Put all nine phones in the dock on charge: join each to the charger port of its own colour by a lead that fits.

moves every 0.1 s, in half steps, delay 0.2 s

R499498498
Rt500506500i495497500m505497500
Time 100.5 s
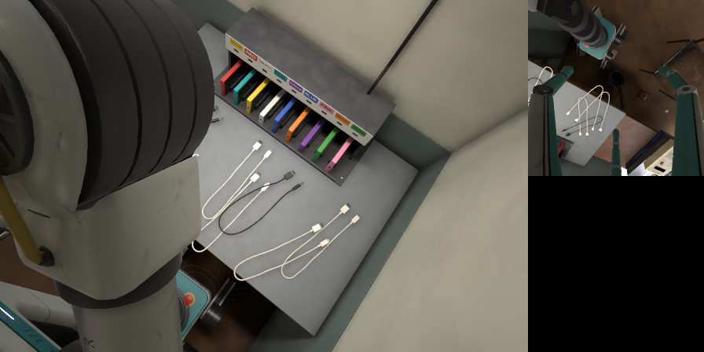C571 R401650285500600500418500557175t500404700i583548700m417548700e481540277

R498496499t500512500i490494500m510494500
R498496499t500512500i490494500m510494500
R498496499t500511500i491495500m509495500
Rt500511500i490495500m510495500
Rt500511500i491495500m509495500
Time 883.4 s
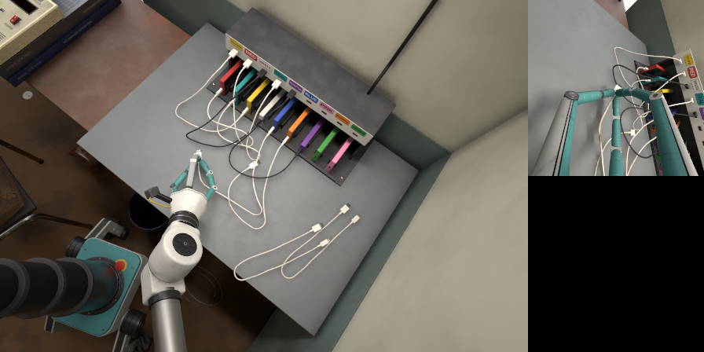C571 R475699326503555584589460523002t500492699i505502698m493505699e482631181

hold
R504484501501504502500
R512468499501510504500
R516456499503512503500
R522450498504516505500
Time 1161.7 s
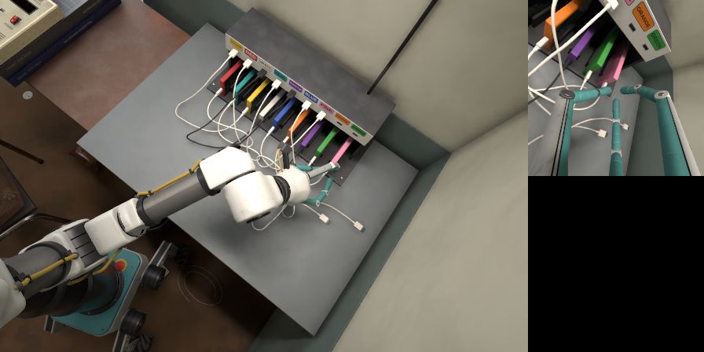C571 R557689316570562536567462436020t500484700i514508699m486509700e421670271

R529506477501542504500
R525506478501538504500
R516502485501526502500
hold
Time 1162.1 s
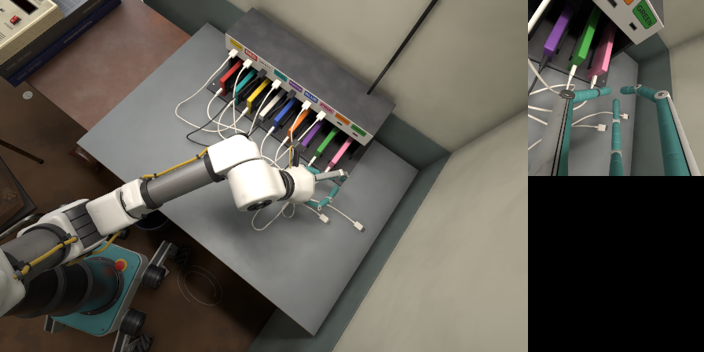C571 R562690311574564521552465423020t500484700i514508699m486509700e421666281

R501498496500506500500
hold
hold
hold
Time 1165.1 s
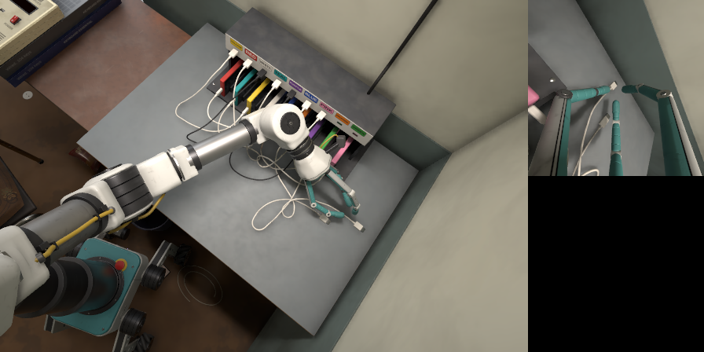C571 R570699297564556447467459415027t500480700i517510699m483510700e444656293

R531510472
R540516465506498505500
R543522462506498505500
R541528463506498507500
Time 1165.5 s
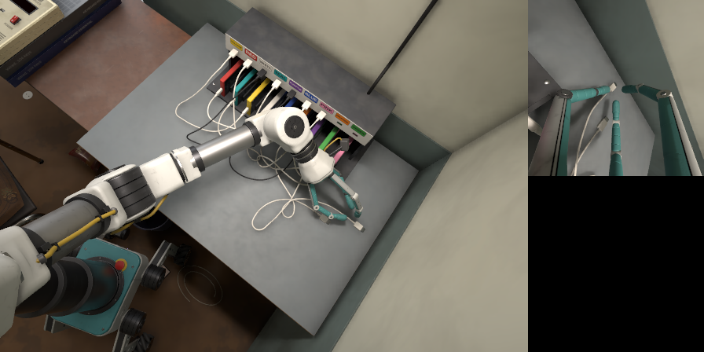C571 R573700294564557448468459415027t500480700i517510699m483510700e447656292

R531530472
R522524481504498505500
R510520491
R503510495t500503500i498499500m503498500
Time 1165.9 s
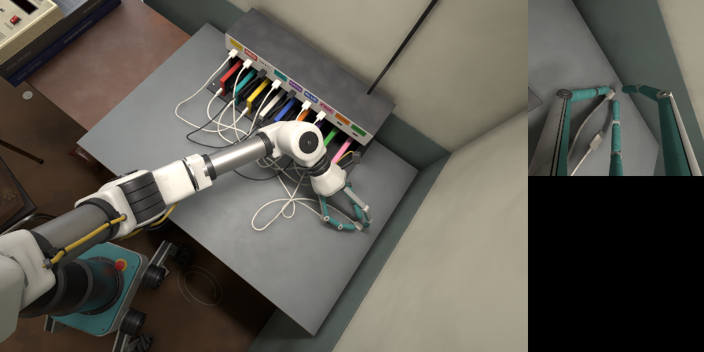C571 R580705289562561450470460413027t500480700i517510699m483510700e452656290

R499506496t500505500i496498500m505497500
R496504499t500505500
R496502499t500504500i496498500m503498500
R496502499t500502499i497499499m504498498
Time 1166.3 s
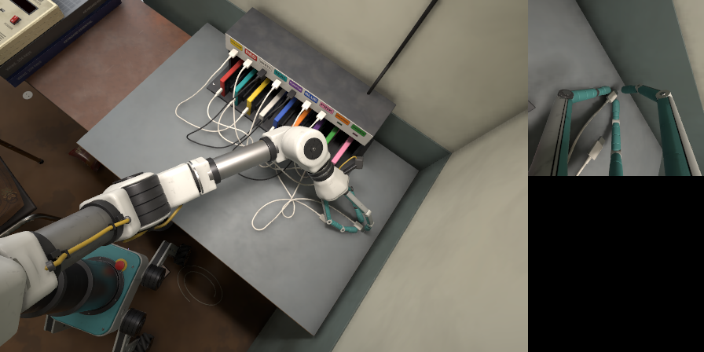C571 R581708288562562451471461413022t500483700i516509699m486508700e453656289

R496502499t500506498i493496497m509494496
Rt500507497i492495496m511492495
Rt500507498i493496498
Rt500507498m507490497
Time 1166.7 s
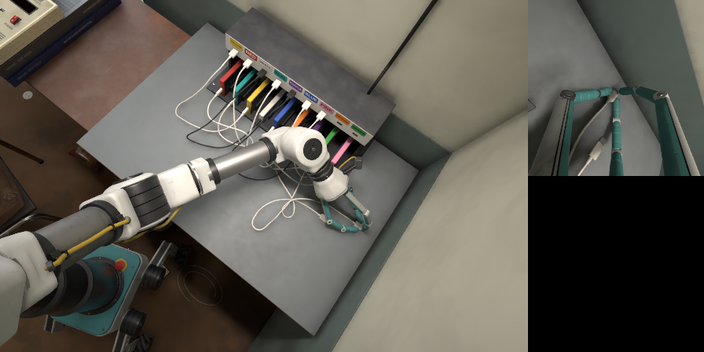C571 R581708289562562451470461413012t500486699i509505697m490509699e453656289

Rm506489497
hold
R496496499
R496494499
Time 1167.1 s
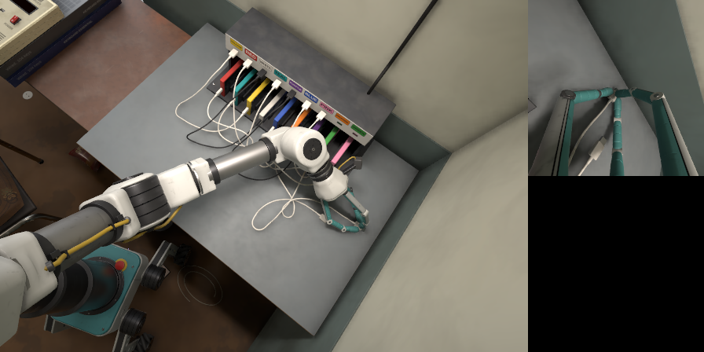C571 R581708289562562451471461413007t500487698i504502696m491509699e453656289

R496490499
R498484499t500505498i502501500m504489497
R498478499t500503500i505503502m501492499
R498476499t500503499m501493499
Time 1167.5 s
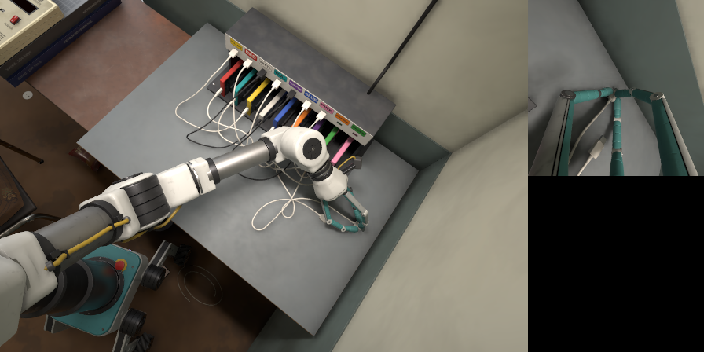C571 R580708289562562451471461413008t500486699i504502696m490508699e452656289

R498476499t500505499
R499478498
hold
hold
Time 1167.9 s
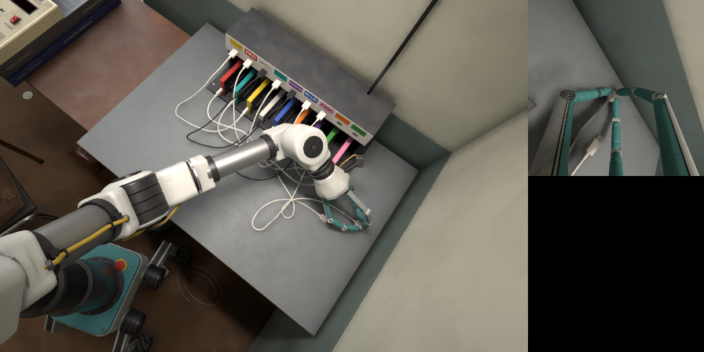C571 R580705289562562451471461413013t500485699i508505698m488507700e452656290

R498494499
hold
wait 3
R489492499500494500500
R479484498500486500500
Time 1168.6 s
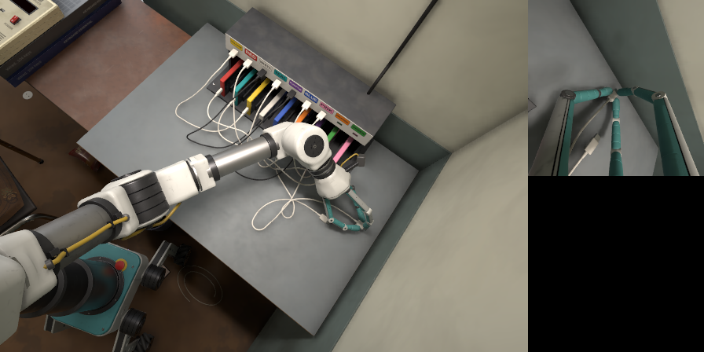C571 R580704289562562451471461413013t500486699i508505698m488507700e452656290

R470478498499480498500
R464474498499478498500
R462472499499476498500
R461470501500474500500e438514493
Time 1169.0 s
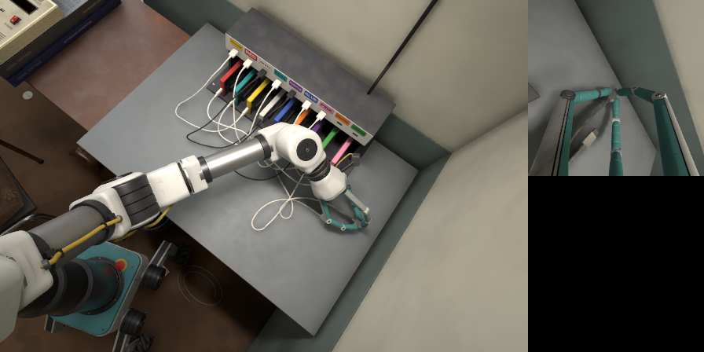C571 R577702289566562457478461411013t500486699i508505698m488507700e445659289

R457470502500472500500
R455468503500472500500
R453470503498470499500
R452466506498466499500
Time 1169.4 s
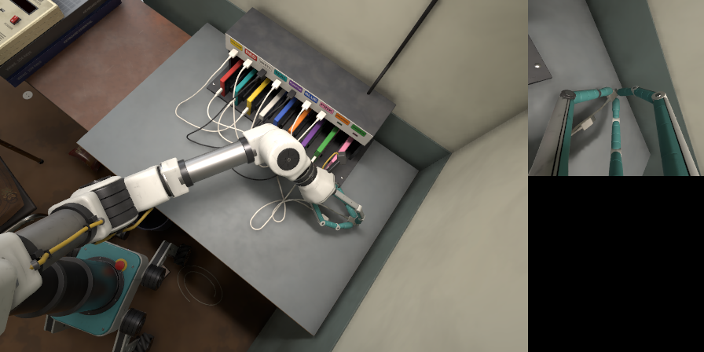C571 R571697290571562467492461408013t500486699i508505698m488507700e433661288

R450466508499460496500e436524458
R451466510498456494500e446536428
R457472510498458494500e463542409
R465478510498464494500e483540405
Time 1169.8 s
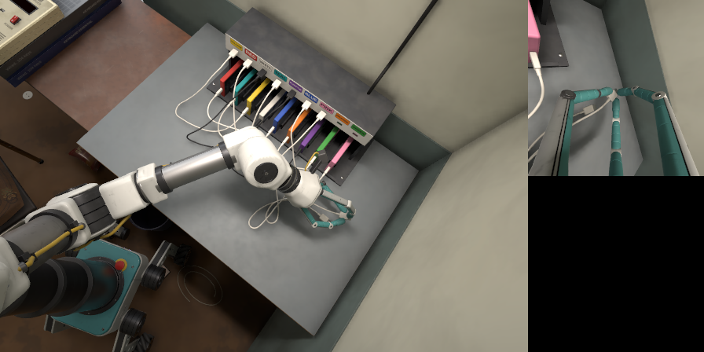C571 R565693293577561482510460409013t500486699i508505698m488507700e422665282

R470482511499468496500e490530422
R472484512499470498500t500504499m505495498
R472484512499472498500
R475484514499472498500
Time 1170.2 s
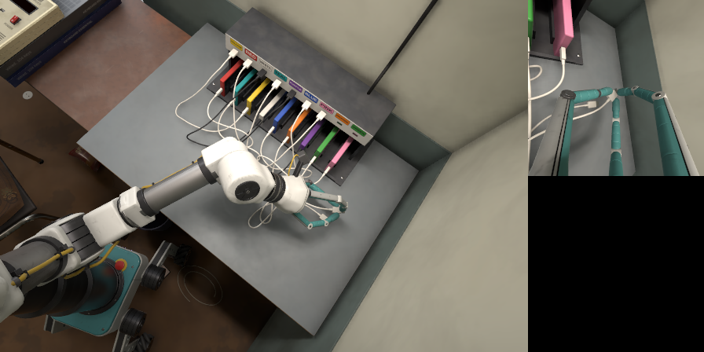C571 R560690295581559495525459412013t500486699i508505698m488507700e419669272

R475486514499472496500
R477486513499472496500
R477486515501472496500
R478486517501472496500
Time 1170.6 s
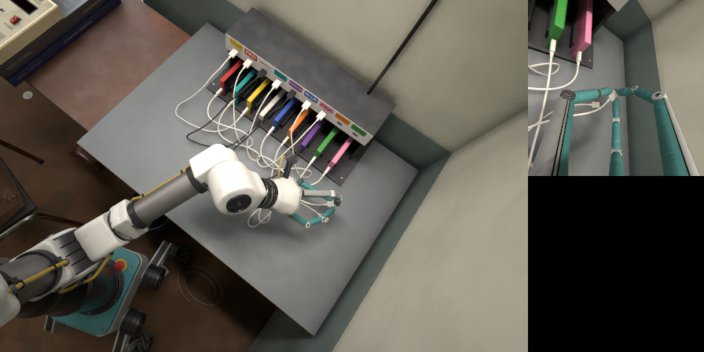C571 R556688299581557509539458418013t500485699i508505698m488507700e416672262

R478486517499472498500
R478486519499472498500
R480486518499472498500
R483490520499472498500e520508446
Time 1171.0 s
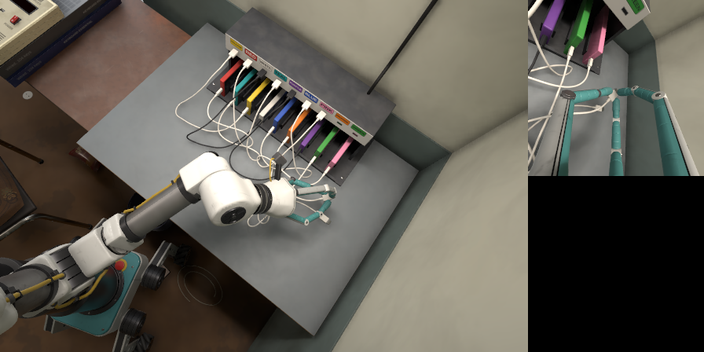C571 R553686303580556521550457425013t500485699i508505698m488507700e416674255

R483490522499474498500e523508445
R484490523500472500500
R484488530500466500500
R484488538500458500500
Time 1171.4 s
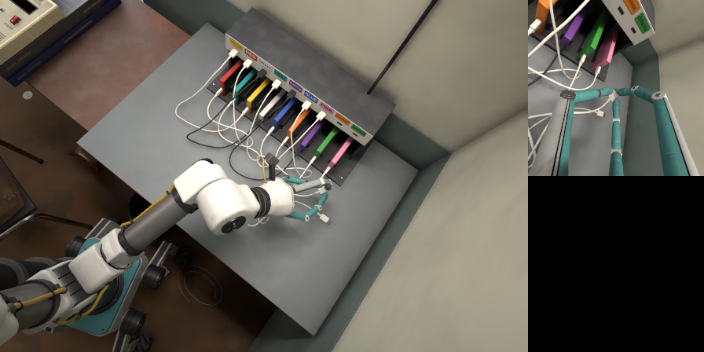C571 R551684306577555531559456432013t500486699i508505698m488507700e417674249

R486490544498450499500
R489492549498448499500
R496494549499448498500
R500496550500452500500
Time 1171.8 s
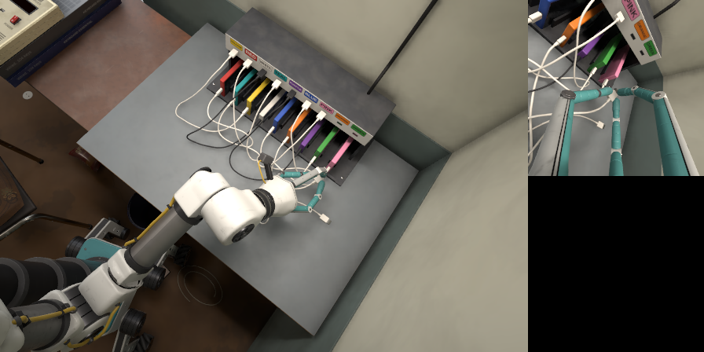C571 R549683315567556549574455450013t500486699i508505698m488507700e427675235

R504498549500462500500
R508500548500472500500
R511502545500478500500
R514504542500482500500
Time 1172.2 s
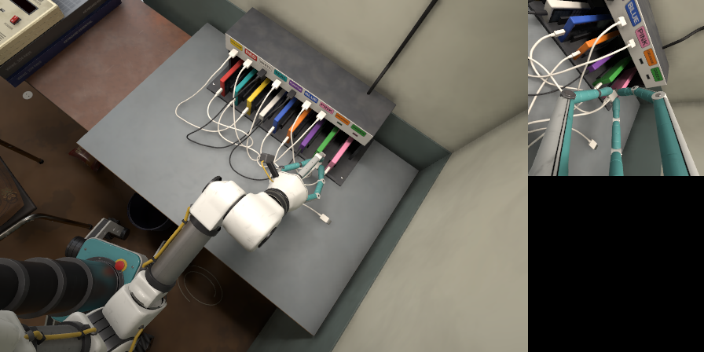C571 R549683324554556563583455468013t500486699i508505698m488507700e440673227

R516504539500486500500
R515506535
R514506533
R511504530
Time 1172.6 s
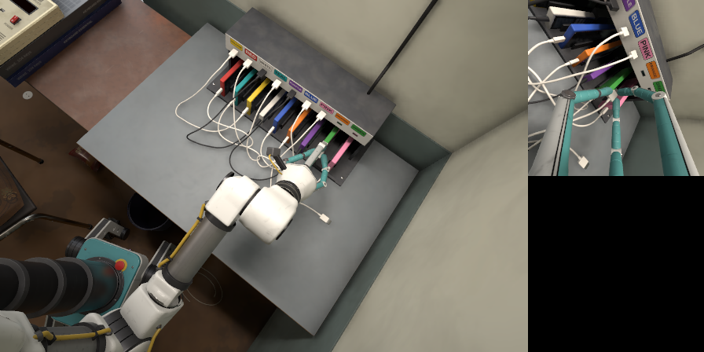C571 R551685331549556567586455475013t500486699i508505698m488507700e447672228

R506502521
R503500510
hold
hold
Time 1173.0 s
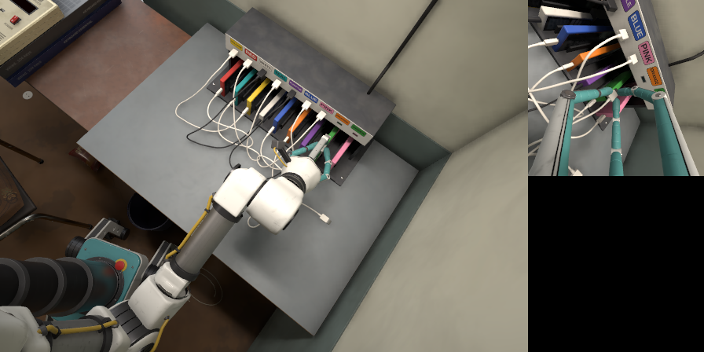C571 R553686335549556567586455476013t500486699i508505698m488507700e449672231

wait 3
R499492498498502501500
R501486498499502502500
R503478497497502505500
R505474496497502505500
